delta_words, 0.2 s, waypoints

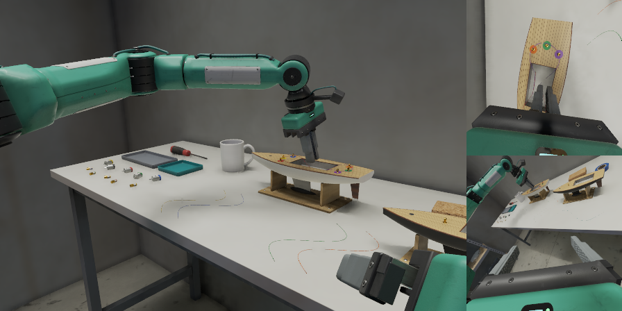R 134 178 233, -1 43 90, 89 42 -19, 110. L 182 233 875, 23 97 11, -68 24 -69, 7. Camera 1153, -1 25 97, 100 4 0

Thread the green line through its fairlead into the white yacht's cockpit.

R right 0 tipaway 0 L left 25 up 17 near 38 tipright 2 open 1
